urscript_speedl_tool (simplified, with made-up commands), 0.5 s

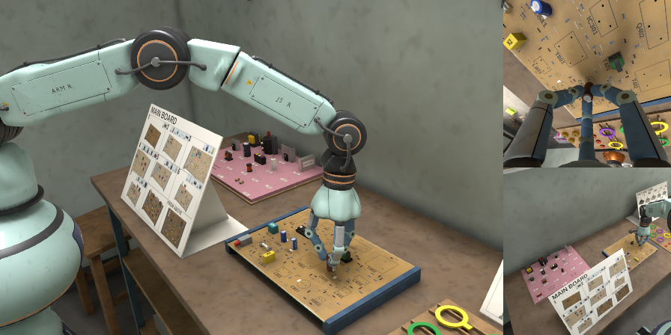R 105 550 788, -14 99 -10, 89 8 -45, 13, tips 0 -13 146, 12 7 146, -14 8 146. Base. Camera 626, -4 40 92, 100 9 0

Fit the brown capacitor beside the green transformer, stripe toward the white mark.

speedl(in_tool([0.002, -0.002, 0.009, -0.01, 0.04, 0.00]), a=5)
rq_move(254)
set_thumb([0.000, 0.000, 0.000])
set_index([0.000, 0.000, 0.000])
set_middle([0.000, 0.000, 0.000])
set_base([0.000, 0.000, 0.000])
